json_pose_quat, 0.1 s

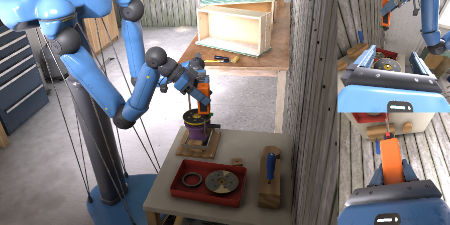R 606 -119 1151, 68 25 -69, -34 94 0, 46. L 445 90 1061, 39 -92 -2, -92 -39 0, 94. Base. Camera 1063 -1038 1720, -48 71 -51, 86 50 -11
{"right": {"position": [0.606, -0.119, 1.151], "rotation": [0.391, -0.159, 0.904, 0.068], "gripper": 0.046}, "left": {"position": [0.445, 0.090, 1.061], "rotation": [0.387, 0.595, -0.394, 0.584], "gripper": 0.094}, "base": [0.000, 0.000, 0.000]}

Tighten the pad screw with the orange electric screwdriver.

{"right": {"position": [0.580, -0.072, 1.154], "rotation": [0.391, -0.167, 0.902, 0.073], "gripper": 0.036}, "left": {"position": [0.445, 0.089, 1.061], "rotation": [0.388, 0.595, -0.394, 0.584]}}
